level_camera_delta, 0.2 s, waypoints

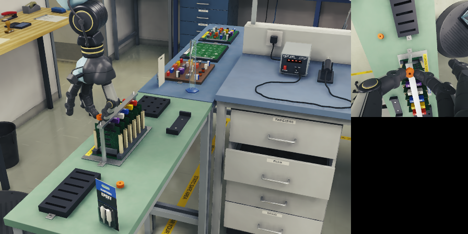R -220 557 1103, 2 100 -1, -84 3 55, 15, tips 0 -19 175, 30 94 176, 0 18 177, -30 95 177. Camera 1470, 0 46 89, 100 0 0

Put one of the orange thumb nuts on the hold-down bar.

R500500500500500500486t500509496i500500500m500484494r500500500
